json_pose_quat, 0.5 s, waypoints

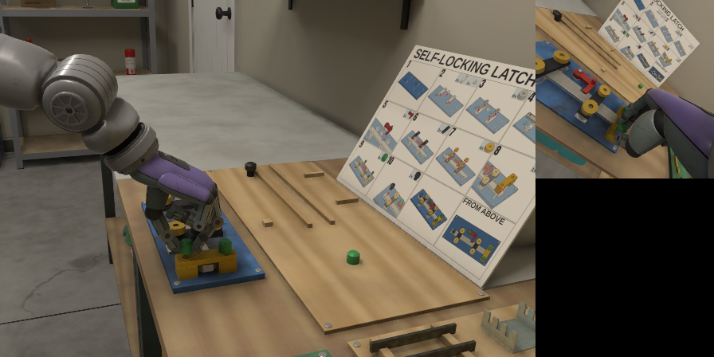R 416 471 53, 0 0 -100, 44 90 0, 11, tips 15 35 121, 23 60 122, 6 61 122, -8 28 65, -17 31 56. Base. Camera 919 89 376, -64 68 -35, 72 69 3
{"arm": {"position": [0.416, 0.471, 0.053], "rotation": [0.000, 0.224, 0.975, -0.001], "gripper": 0.011, "thumb": [0.015, 0.035, 0.121], "index": [0.023, 0.060, 0.122], "middle": [0.006, 0.061, 0.122], "ring": [-0.008, 0.028, 0.065], "little": [-0.017, 0.031, 0.056]}, "base": [0.000, 0.000, 0.000]}

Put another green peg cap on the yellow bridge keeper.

{"arm": {"position": [0.416, 0.471, 0.047], "gripper": 0.000, "thumb": [0.014, 0.044, 0.119], "index": [0.023, 0.057, 0.121], "middle": [0.006, 0.054, 0.119], "ring": [-0.008, 0.028, 0.063], "little": [-0.016, 0.031, 0.057]}}
